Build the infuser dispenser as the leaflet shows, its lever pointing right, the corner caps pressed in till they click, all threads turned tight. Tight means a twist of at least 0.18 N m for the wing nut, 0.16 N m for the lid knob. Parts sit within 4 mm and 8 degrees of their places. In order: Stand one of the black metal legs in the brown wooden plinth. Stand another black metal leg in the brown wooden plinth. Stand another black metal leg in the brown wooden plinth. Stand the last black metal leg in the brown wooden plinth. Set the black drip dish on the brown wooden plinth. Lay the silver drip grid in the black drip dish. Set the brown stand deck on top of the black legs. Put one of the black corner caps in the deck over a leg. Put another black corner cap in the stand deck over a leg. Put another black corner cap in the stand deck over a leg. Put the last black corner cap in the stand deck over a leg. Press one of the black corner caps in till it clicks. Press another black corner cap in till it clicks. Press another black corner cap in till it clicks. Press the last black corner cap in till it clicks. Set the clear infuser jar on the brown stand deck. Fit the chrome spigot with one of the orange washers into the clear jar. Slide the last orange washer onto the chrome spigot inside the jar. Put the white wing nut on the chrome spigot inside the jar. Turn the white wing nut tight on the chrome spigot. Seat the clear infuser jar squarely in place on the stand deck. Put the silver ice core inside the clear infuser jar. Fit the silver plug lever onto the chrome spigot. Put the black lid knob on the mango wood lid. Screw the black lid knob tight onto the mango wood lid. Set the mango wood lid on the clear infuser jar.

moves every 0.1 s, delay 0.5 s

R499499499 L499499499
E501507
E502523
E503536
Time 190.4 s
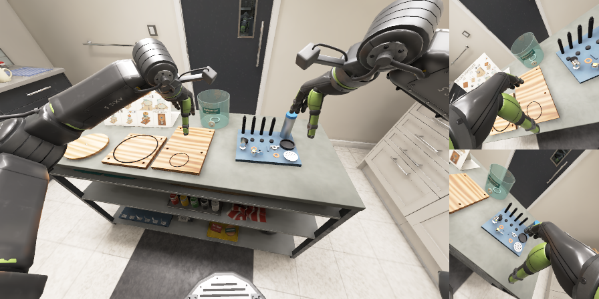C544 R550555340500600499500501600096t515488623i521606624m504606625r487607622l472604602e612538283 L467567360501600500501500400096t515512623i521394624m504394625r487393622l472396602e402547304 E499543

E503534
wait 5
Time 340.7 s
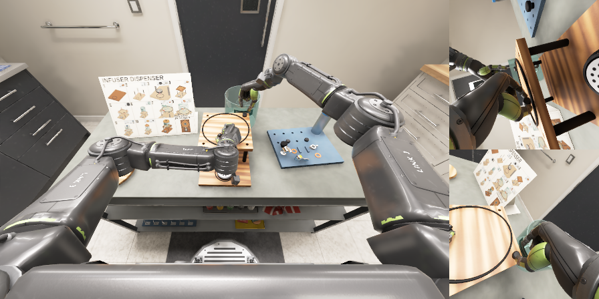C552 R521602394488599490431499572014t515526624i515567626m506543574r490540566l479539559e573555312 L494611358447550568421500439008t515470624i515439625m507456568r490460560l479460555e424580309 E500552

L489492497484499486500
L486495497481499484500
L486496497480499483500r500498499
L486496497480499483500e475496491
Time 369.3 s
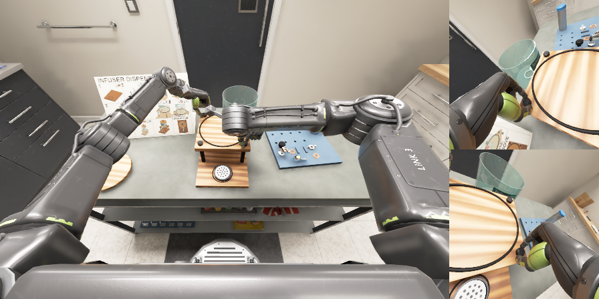C552 R517610349503600503560496580011t515527625i516560626m507545562r489543556l478542551e575552312 L474609393517598492427507432010t516472624i515438626m507455563r490457556l478458551e421570312 E500552

R501498498m499500505l500499503 L500497498
R501487498r500500504e500488500 L500486498t500502500e503499501
R500477499t500499500m500500502r500500502l501500502e500475500 L500476498t500499500i500497500m500500502r500501502l500501501e500488503
R500480499t500504500m500500502r500500502l501500502e498480500 L501480498m500501505r500502503l500502504
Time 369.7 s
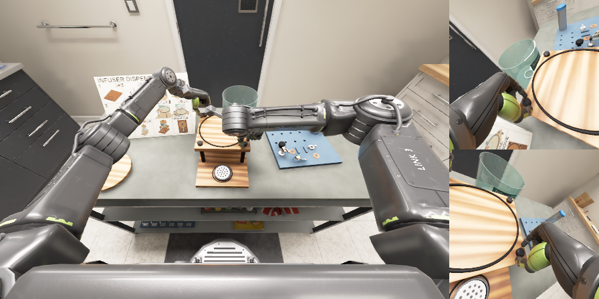C552 R518610349503600503560496580017t515524624i515568625m507544566r490542559l478540553e575552312 L474609393517598492427507432013t516473624i515436626m507455563r490457556l478458551e421570311 E500552

Rm500500502r500500502e499492500 Lm500503506r500503505l501503504
Rt500504500m500500502r500500502l500500502 Lm499500505r500501506l501501505
Rm500500502 Lm499499504r500500504
Lt499500501m500499504r500499504l500500502
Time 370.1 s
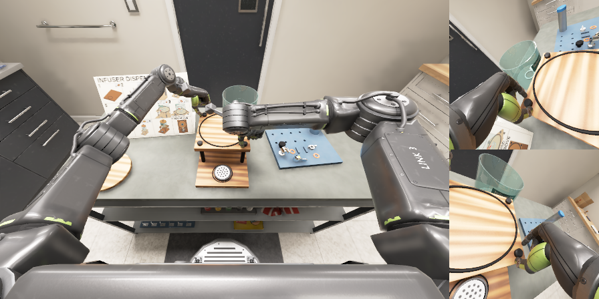C552 R518605348503600503560496580020t515522624i515568626m506544571r490541564l478539556e575547312 L475605393517598492427507432015t515475624i515436626m507455563r490457556l478458551e421569312 E500552

Rt515506500i499511501m500500507r500499501l501500501 Lm500500502r500500502l500500502
Rt539525492i500534497m498510531r500500517l501498505 Lm500500502r500500502
Rt550544477i507561483m496553551r497527548l497506529 Lm500500502l501500502
Rt536557461i509557476m496597530r492578546l488542544 Lr500501501
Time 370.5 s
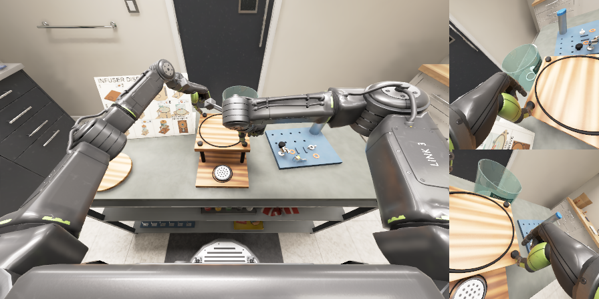C552 R518604349503600503560496580015t515526624i515568626m506543573r490541566l478539559e575546312 L474603393517598492427507432014t516474624i515433626m506456570r490459563l478460556e421568312 E500552

Rt503558456m500598496r493598516l476575526 Lm500500502
Rt490537470i506515488m502560476r496577485l481573500
Rt490515489i504507493m502512491r500526487l495544484
Rt496500502i499493507m501495504r501504496
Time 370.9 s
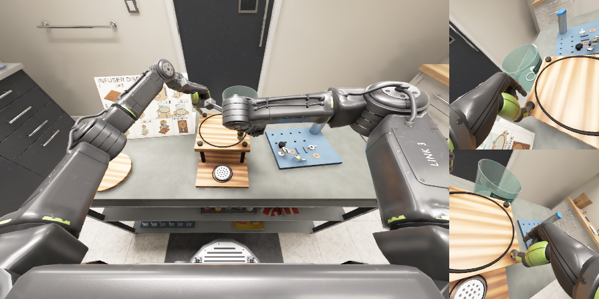C552 R518604349503600503560496580017t553547618i516602623m504554608r490541588l482538568e575546312 L475603393517598492427507432014t515474625i516433626m506456573r490459565l478461558e421568312 E500552

Rt497486510i492463524m500456520r501480511l502496502
Rt488473513i490429527m500413501r504431510l507460514
Rt477460508i495422514m502408465r506408476l516427495
Rt468456497i499448502m502441453r506428451l516432469
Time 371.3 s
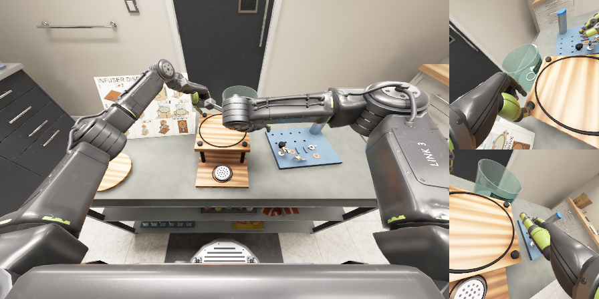C552 R518604349503600503560496580028t560601575i525640601m504649606r483639604l458616592e575546312 L474603393517598492427507432014t515474625i516433626m506456574r490460566l479461559e421568312 E500552

Rt476470493i501477497r503471453l506460460
Rt486485493l505491475
Rt493494497m501499494r500500494l504500490
Rt498497498i500497499m501500495r500500498l502500495 Lt501500500i499499500
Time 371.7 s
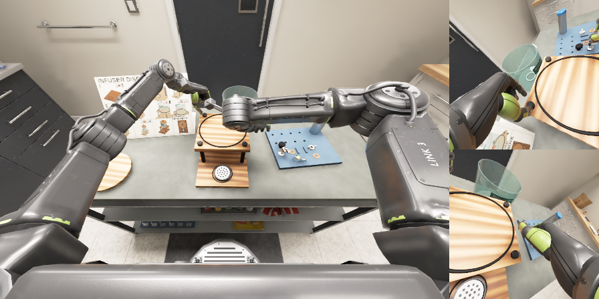C552 R518604349503600503560496580000t547577589i516575629m504562611r487569614l471578603e575546312 L475603393517598492427507432014t515474625i516433626m506456574r490460566l479461559e421568312 E500552

Rt498498499i500497499l501500496 Lt515493500i500493501m500501504r500500501
Rt499498499i501496499l500500498 Lt540476492i499462496m498491530r500500517l500502505
Rt499499499 Lt550457476i504441485m496449551r496473549l497494529
Lt536444461i510438473m495404532r492421546l488460544
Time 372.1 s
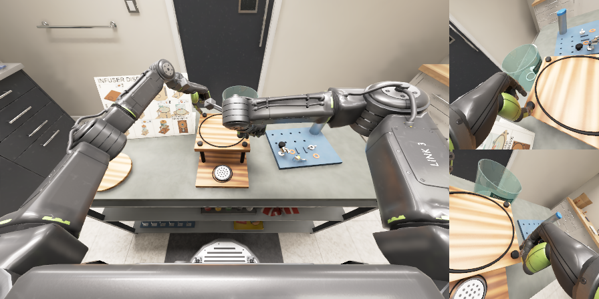C552 R518604349503600503560496580000t523547582i517553626m506543578r490540567l477539563e575546312 L475603393517598492427507432014t515474625i516433626m506456574r490460566l479461559e421568312 E500552

Lt503442455i509464479m500406501r493402516l477425525
Lt487461470i508484487r497425487l483428501
Lt489484488i504494494l492462489
Lt498501502i499506506m501499499r500491492l498489492
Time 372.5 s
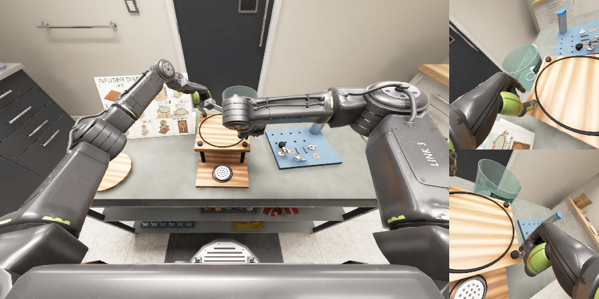C552 R518604349503600503560496580000t521544581i517549625m507543574r490540566l478539560e575546312 L475603393517598492427507432016t553453618i515398623m504447607r490460588l481462568e421568312 E500552

Lt498514510i491537524m499542517r500518511l500504502
Lt490527513i491572527m500588502r503571513l508537511
Lt477539509i495579515m502593465r507596480l517570492
Lt468545496i500558501m503559453r507575454l517566468
